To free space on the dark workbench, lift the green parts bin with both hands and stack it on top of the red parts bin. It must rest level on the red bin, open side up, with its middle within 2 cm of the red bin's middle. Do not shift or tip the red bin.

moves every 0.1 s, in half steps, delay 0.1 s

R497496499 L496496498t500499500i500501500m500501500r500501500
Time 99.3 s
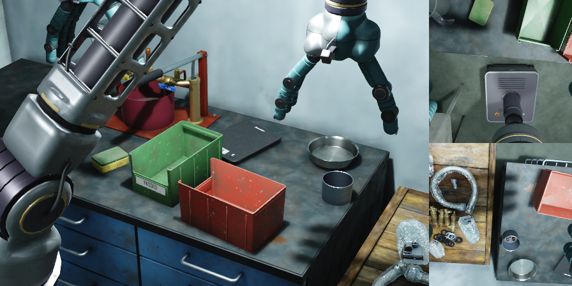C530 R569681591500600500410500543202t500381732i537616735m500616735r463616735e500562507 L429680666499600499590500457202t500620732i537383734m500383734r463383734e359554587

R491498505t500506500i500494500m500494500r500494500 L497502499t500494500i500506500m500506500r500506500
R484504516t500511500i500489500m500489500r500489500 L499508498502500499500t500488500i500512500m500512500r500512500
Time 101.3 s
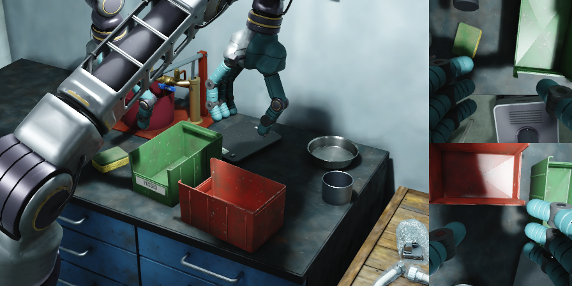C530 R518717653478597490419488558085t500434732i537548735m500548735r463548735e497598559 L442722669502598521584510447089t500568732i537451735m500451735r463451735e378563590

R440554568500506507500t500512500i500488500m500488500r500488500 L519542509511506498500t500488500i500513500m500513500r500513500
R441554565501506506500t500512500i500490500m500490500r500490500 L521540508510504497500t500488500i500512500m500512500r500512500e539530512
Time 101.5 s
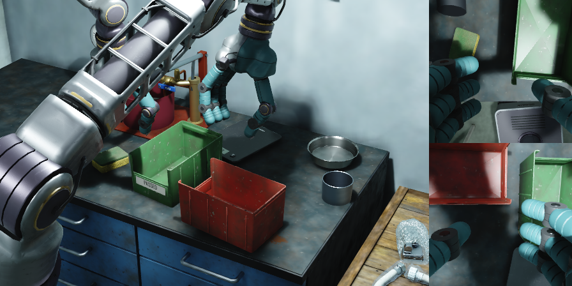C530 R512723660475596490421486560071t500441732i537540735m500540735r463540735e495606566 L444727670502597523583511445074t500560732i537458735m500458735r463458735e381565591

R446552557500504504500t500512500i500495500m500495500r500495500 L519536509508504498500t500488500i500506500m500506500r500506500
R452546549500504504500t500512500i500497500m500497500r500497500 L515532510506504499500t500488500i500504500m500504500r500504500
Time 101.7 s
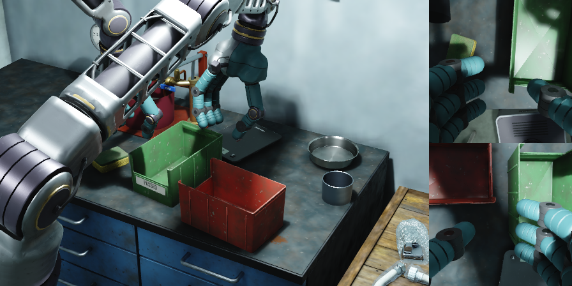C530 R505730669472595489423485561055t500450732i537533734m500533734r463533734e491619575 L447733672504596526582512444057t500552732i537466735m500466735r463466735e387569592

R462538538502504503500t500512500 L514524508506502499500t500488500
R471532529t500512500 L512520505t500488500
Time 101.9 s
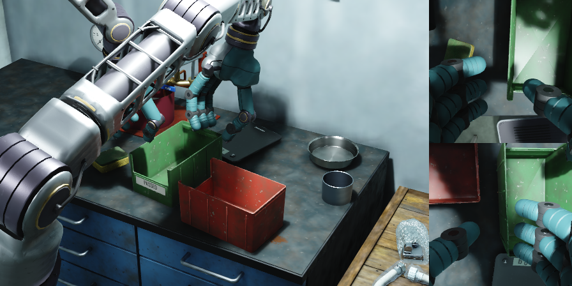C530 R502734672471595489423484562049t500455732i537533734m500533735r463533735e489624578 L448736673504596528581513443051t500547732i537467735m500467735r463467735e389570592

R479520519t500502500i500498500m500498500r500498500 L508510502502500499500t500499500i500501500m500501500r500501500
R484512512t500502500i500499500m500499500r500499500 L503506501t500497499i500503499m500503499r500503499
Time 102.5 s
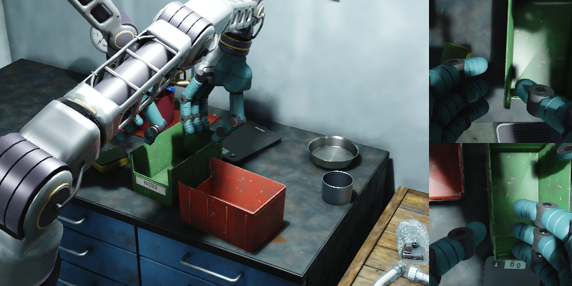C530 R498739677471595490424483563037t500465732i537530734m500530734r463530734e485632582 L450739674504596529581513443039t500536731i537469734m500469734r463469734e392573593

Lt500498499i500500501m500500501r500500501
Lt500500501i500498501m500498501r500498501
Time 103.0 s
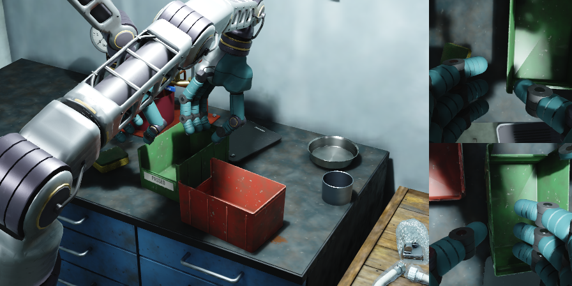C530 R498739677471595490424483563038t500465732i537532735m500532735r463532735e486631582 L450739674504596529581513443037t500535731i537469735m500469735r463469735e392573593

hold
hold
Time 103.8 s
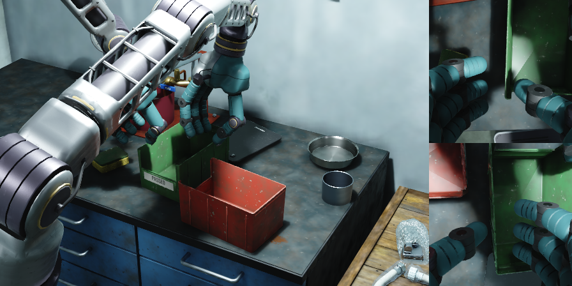C530 R499741677479597493422488562037t500466732i537531734m500531734r463531734e485625580 L452741676512594533581510443038t500535732i537469735m500469735r463469735e392572592

R507528508512498470500t500505500i500495500m500495500r500495500 L513540518513506474500t500496500i500505500m500505500r500505500
R503530505508496474500t500505500i500495500m500495500r500495500 L511544515512504477500t500496500i500505500m500505500r500505500
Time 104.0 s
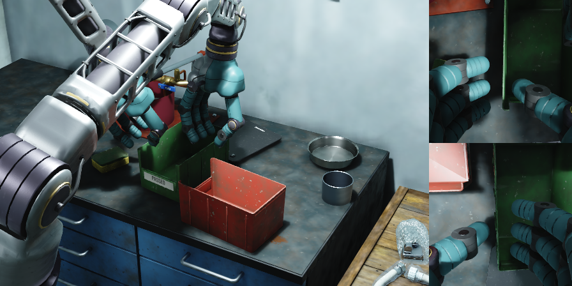C530 R500744678490599497421494561030t500469732i537528735m500528735r463528735e483618580 L454744678522591536581504441031t500532732i537472735m500472735r463472735e393574593

R501530502506498483500t500505500i500495500m500495500r500495500 L509542511508502486500t500496500i500505500m500505500r500505500
R500526500t500505500i500495500m500495500r500495500 L508534509t500496500i500505500m500505500r500505500
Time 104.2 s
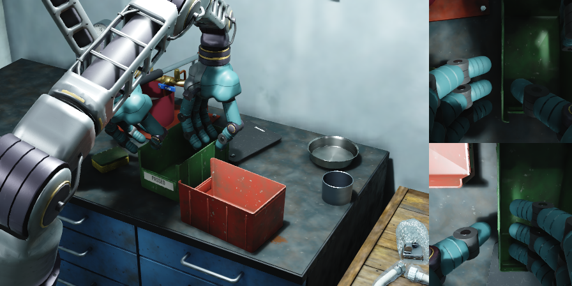C530 R501748679498600499420499560025t500472732i537525735m500525735r463525735e480614580 L455749679529588539580500440026t500530732i537475735m500475735r463475735e396577595

R502520496t500505500i500495500m500495500r500495500 L505524509502500499500t500496500i500505500m500505500r500505500
R499514498t500505500i500495500m500495500r500495500 L504518502t500496500i500505500m500505500r500505500
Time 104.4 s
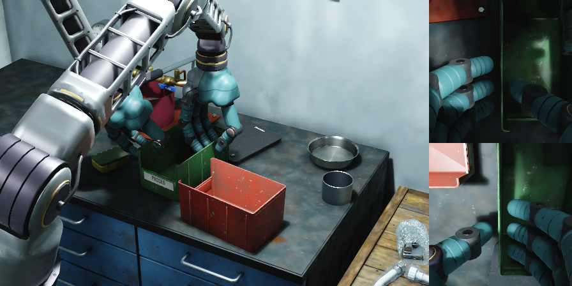C530 R501751679500600500420500560019t500475732i537522735m500522735r463522735e479614580 L456753681530587540580500440021t500527731i537478735m500478735r463478735e398580596

R497506499t500505500i500495500m500495500r500495500 L501508502t500496501i500505500m500505500r500505500
Rt500505500i500495500m500495500r500495500 Lt500496501i500505500m500505500r500505500
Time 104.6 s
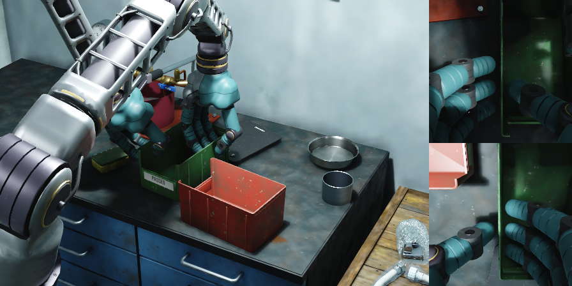C530 R501753679500600500420500560013t500478732i537519735m500519735r463519735e479615581 L457755681530587540580500440015t500525731i537481735m500481735r463481735e399582597

Rt500505500i500495500m500495500r500495500 Lt500495500i500505500m500505500r500505500
Rt500505500i500495500m500495500r500495500 Lt500494500i500505500m500505500r500505500
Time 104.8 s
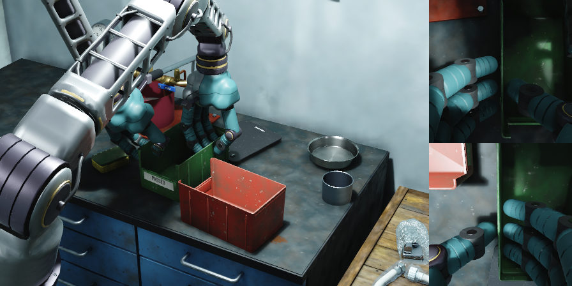C530 R501753679500600500420500560007t500481732i537516735m500516735r463516735e479615581 L456755681530587540580500440010t500523732i537484735m500484735r463484735e400583597

Rt500505500i500495500m500495500r500495500 Lt500494500i500505500m500505500r500506500
Rt500501500i500499500m500499500r500499500 Lt500495500i500505500m500505500
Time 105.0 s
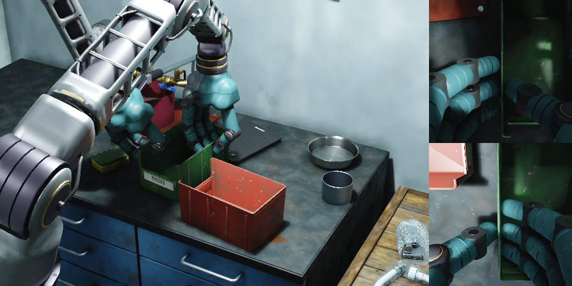C530 R501753679500600500420500560002t500483732i537513735m500513735r463513735e479615581 L456755681530587540580500440004t500519732i537487735m500487735r463487735e400583597

Rt500504498i500499499m500499499r500499499 Lt500499499i500501499m500501499r500501499
Rt500509496i500496498m500496498r500496498 Lt500495497i500503498m500502498r500502498
Rt500512494i500494497m500494497r500494497 Lt500490495i500505497m500504497r500504497
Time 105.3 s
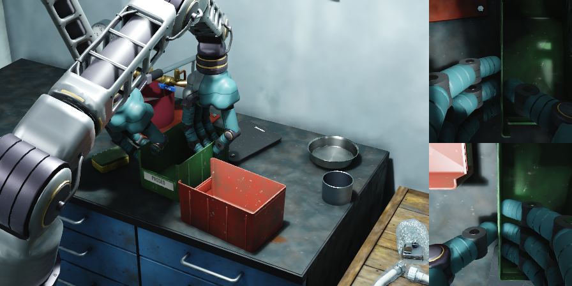C530 R501753679500600500420500560001t500483732i537512735m500512735r463512735e479615581 L456755681530587540580500440000t500518732i537489735m500489735r463489735e400583597

Lt500487495i500506498m500506498r500505498
Rt500512495i500494498m500494498r500494498 Lt500488495i500506498
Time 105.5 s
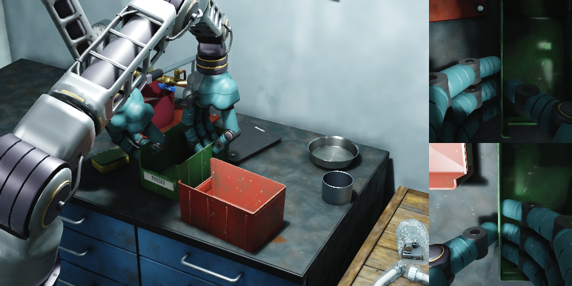C530 R501753679500600500420500560000t500485731i537511734m500512734r463512734e479615581 L457755681530587540580500440000t500517731i537489734m500490734r463490734e400583597

hold
Rr500494498 Lr500505498
R499494498 L498494497
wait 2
R498484497 L496484498
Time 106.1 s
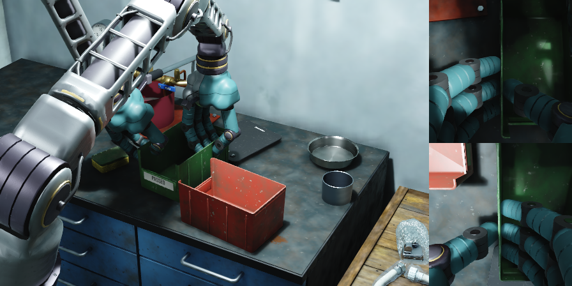C530 R501753679500600500420500560000t500485731i537511734m500511734r463512734e479615581 L457755681530587540580500440000t500516731i537489734m500490734r463490734e400583596

R495470496 L495470496
R489452490 L489454490
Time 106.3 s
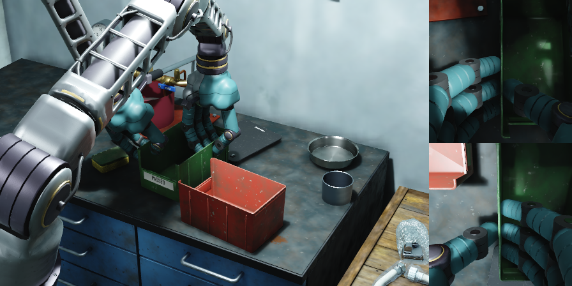C530 R501753679500600500420500560000t500485731i537511734m500512734r463512734e479615580 L456755681530587540580500440000t500516731i537489734m500490734r463490734e400582596

R484438484 L483438482
R476422475 L476424475
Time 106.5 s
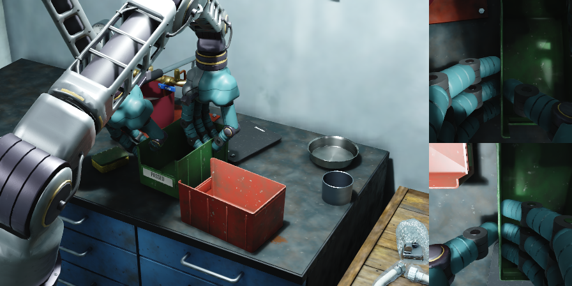C530 R500749679500600500420500560000t500485731i537511734m500512734r463512734e479611579 L456751681530587540580500440000t500516731i537489734m500490734r463490734e398579595

R472410468 L472412468
R471404459 L470408457
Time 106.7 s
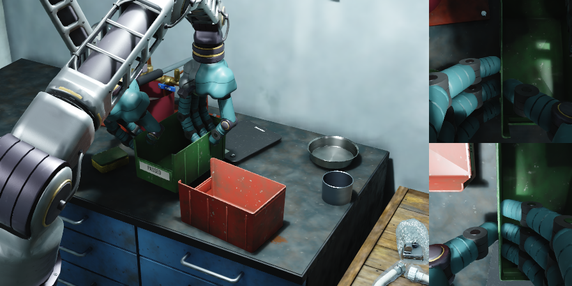C530 R498742677500600500420500560000t500485731i537511734m500512734r463512734e478604576 L454744678530587540580500440000t500516731i537489734m500490734r463490734e394573592

R474404452 L473406451
R486406444 L484410445
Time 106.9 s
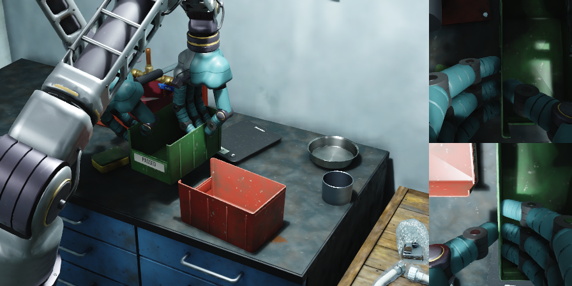C530 R495732673501600501420500560000t500485731i537511734m500512734r463512735e477595572 L451734674530586540580500440000t500516731i537489734m500490734r463490734e388565587

R500412437 L500414437
R524426430 L524428430500500500500
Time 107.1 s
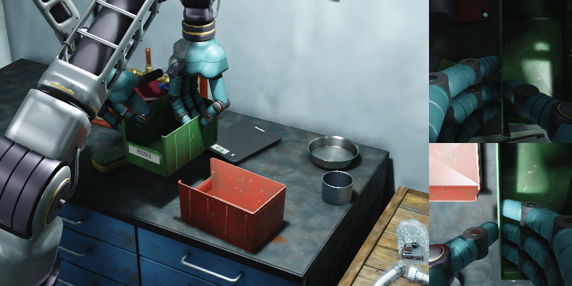C530 R494723667501600501420500560000t500485731i537511734m500512734r463512735e477586566 L449725669530586540580500440000t500516731i537489734m500490734r463490734e383558580

R546440424 L546444424
R566462422498500501500 L566464422
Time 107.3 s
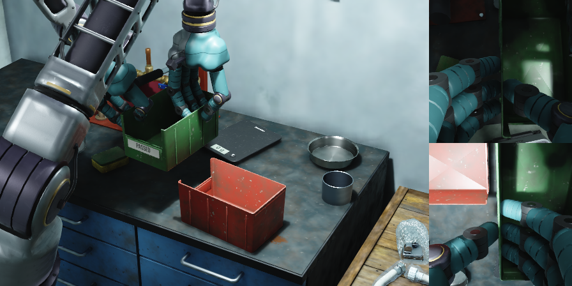C530 R495715661501600501420500560000t500485731i537511734m500512734r463512735e478579559 L451717662531586540580499440000t500516731i537489734m500490734r463490734e381553573

R576478423 L576478423e548500444
R578492424 L578492424
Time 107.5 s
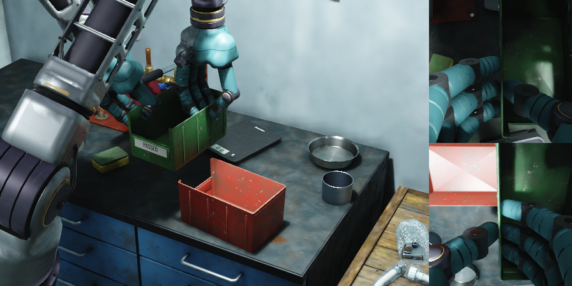C530 R502711653501600502420500560000t500485731i537511734m500512734r463512735e481574552 L457713654531586540580499440000t500516731i537489734m500490734r463490734e384551565

R577498425 L577500425
R573504427 L574506424i500507497r500504499
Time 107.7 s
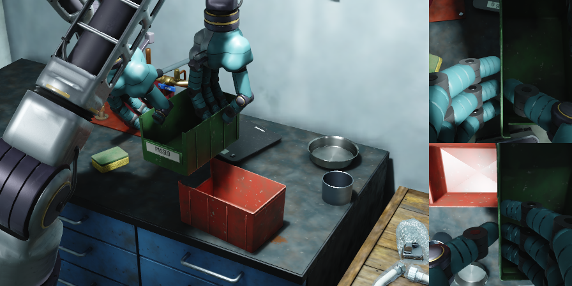C530 R510710645500600502420499560000t500485731i537511734m500511734r463512735e485572546 L465713647530586540580500441000t500516731i537489734m500490734r463490734e389551559

R570506429 L570506429
R559506435 L559508435
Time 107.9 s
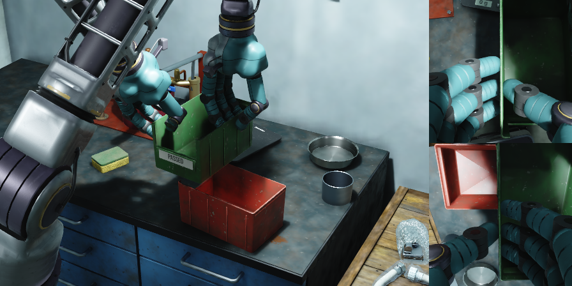C530 R520712636500600501420499560000t500485731i537511734m500511734r463512735e490570539 L475714637530586541581500441000t500516731i537489734m500490734r463490734e399553549

R548506444 L548508444
R537506455498500497500 L537508455
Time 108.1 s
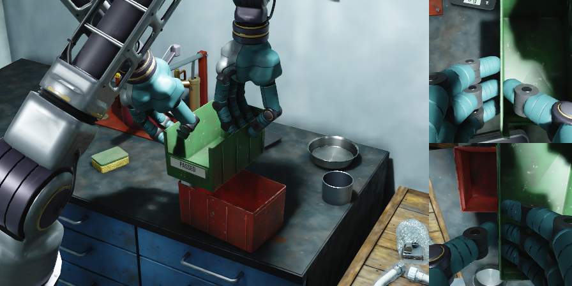C530 R525713631500600501420499560000t500485731i537511734m500511734r463512734e491570537 L480715633529586541581501441000t500516731i537489734m500490734r463490734e401554546

R528504465 L528504465
R517500478 L517502474
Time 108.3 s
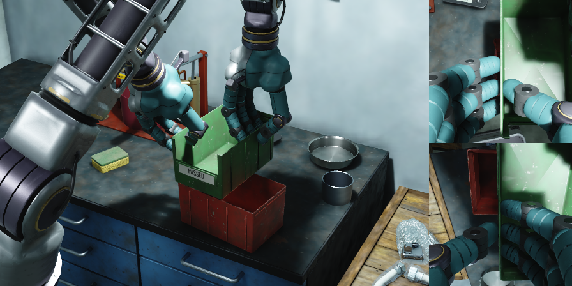C530 R530714626500600501420499560000t500485731i537511734m500511734r463512734e493570535 L485716628529586541581501441000t500516731i537489734m500490734r463490734e405556542

R510498485 L510498482
R502496492
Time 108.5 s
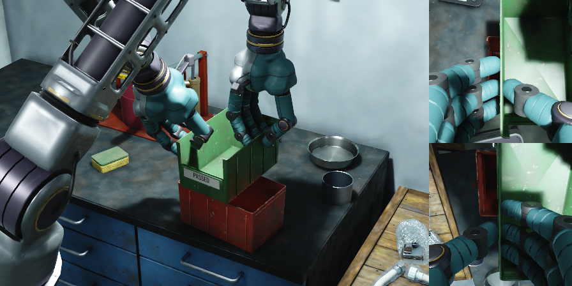C530 R532714623500600501420500560000t500485731i537511734m500511734r463512734e494569533 L487717625530586541581501441000t500516731i537489734m500490734r463491734e407557539

L498496497499504498500
hold
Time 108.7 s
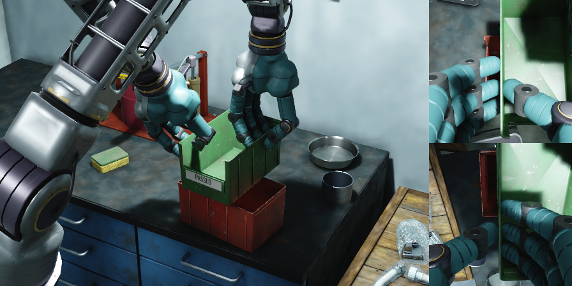C530 R533715622500600501420500560000t500485731i537511734m500511734r463512734e494569533 L488717624530586541581500441000t500516731i537489734m500490734r463491734e408557539

hold
hold
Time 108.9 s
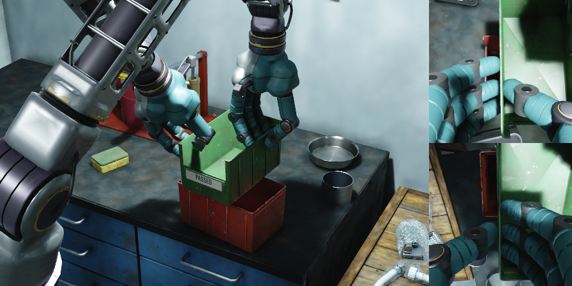C530 R533715622501600500420500560000t500485731i537511734m500511734r463512734e494569533 L488717624530586540580500440000t500516731i537489734m500490734r463491734e407557540

R498494497t500511495r500493497 L498494497
R497498499 L499498498502500499500
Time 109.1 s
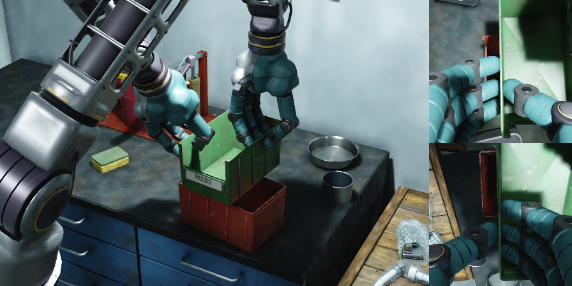C530 R533715622501600500420501560000t500485731i537511734m500511734r463512734e494569533 L488717624531586540580500440000t500516731i537489735m500490734r463491734e407556540

R498506501503500501500 L497504499
R497514502 L497510502503500501500
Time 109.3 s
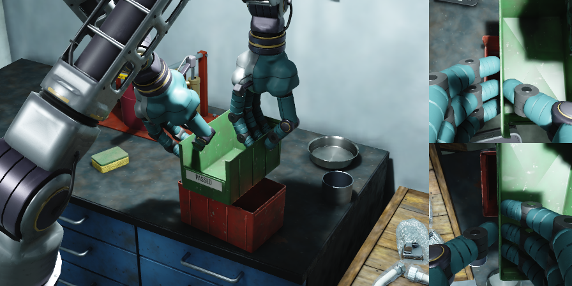C530 R533715622501600500420501560000t500485731i537511734m500511734r463512734e494569533 L488718624531586540580500440000t500516731i537489734m500490734r463491734e407557540

R498518501503500501500 L498516501
R498518501 L497516499
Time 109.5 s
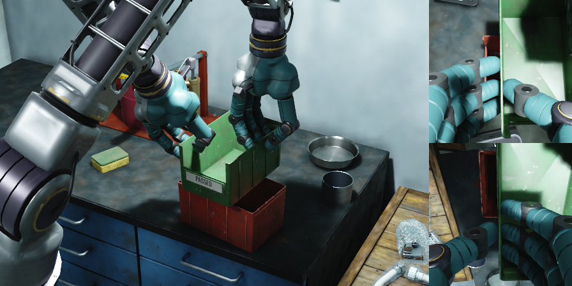C530 R533717623500600501420499560000t500485731i537511734m500511734r463512734e495570533 L488719624530586541580500440000t500516731i537489734m500490734r463491734e409558539

R497514499 L497514499
R496508498 L496508498501502502500
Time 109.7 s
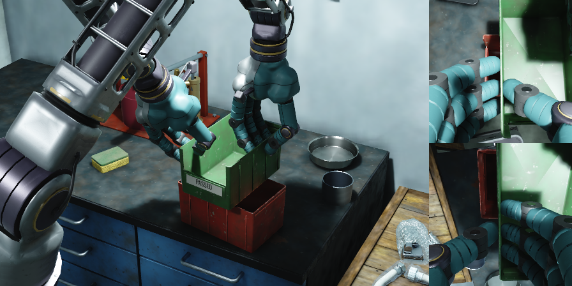C530 R533719623500600502420499559000t500485731i537511734m500511734r463512734e496571534 L489721625530586541580501440000t500516731i537489734m500490734r463491734e411559539

R496504498 L496504498
R496500498
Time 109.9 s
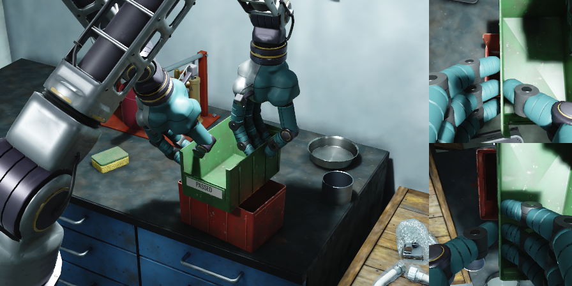C530 R533721623500600502420499559000t500485731i537511734m500511734r463512734e496572535 L489723625530586541580501440000t500516731i537489734m500490734r463491734e412560539

hold
hold
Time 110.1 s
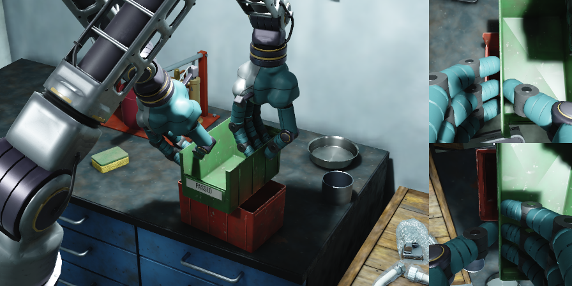C530 R533722623500600502420499560000t500485731i537511734m500511734r463512734e496572535 L488724625529586541580502440000t500516731i537489734m500490734r463491734e413561539

R497496499 Li500508497r500503499
L496496498
R496498500 L496496498502500499500
L495496499
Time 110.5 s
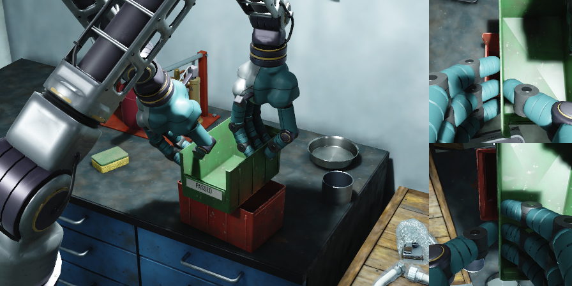C530 R533722623500600502420499560000t500485731i537511734m500511734r463512734e496572535 L488724625529586541580502440000t500516731i537489735m500490734r463491734e413561539

hold
hold
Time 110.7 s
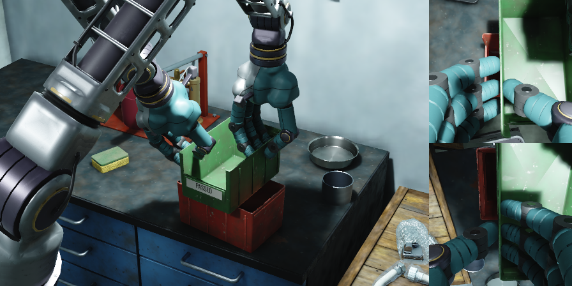C530 R533722623500600502420499560000t500485731i537511734m500511734r463512734e496572535 L488724625530586542580502440000t500516731i537489735m500490734r463491734e413561538

L497496499
hold
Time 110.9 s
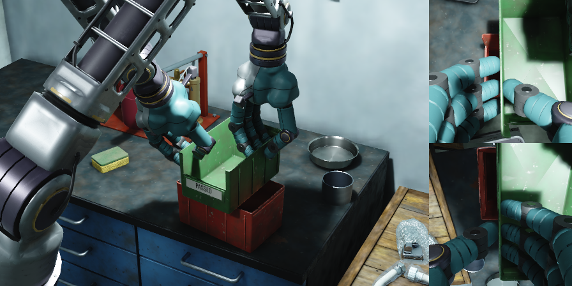C530 R533722623500600502420499559000t500485731i537511734m500511734r463512734e496572535 L488724625530586542580502440000t500516731i537489735m500490734r463491734e413561538

hold
hold
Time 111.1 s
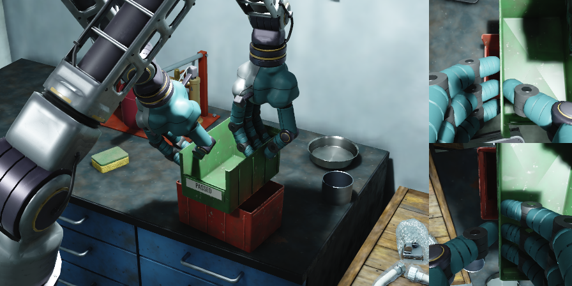C530 R533722623500600502420499559000t500485731i537511734m500511734r463512734e496572535 L488724625529586542580502440000t500516731i537489735m500490734r463491734e413561538

R497500499t500508497i500496499m500495498r500494498 L497498499500500500500t500492497i500507497m500504498r500502499
R497502499t500503499i500499499m500498499r500498499 L497500499t500497499i500502499m500501499r500501500
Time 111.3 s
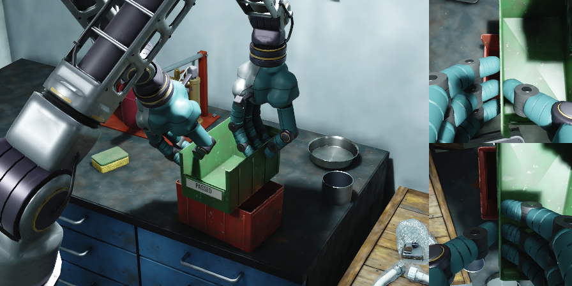C530 R533722623500600502420499560000t500485731i537511734m500511734r463512734e496572535 L488724625529586542580502440000t500516731i537489735m500490734r463491734e413561538

R497502499500500500500t500499500i500501500m500501500r500501500 Lt500501500i500499500m500499500r500499500
R498500497t500499500i500501500r500501500 L496498498t500501500i500499500m500499500r500499500
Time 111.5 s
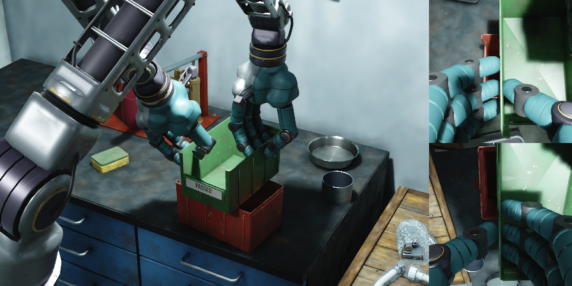C530 R533722623500600502420499559000t500484731i537511734m500512734r463512735e496572535 L488724625529586542580502440000t500517731i537488735m500489734r463490734e413561538

R498492497t500498500i500502500m500502500r500502500 L495488496t500502500i500498500m500498500r500498500
R498478497t500498500i500503500m500503500r500502500e495498503 L494474494t500503500i500498500m500498500r500497500
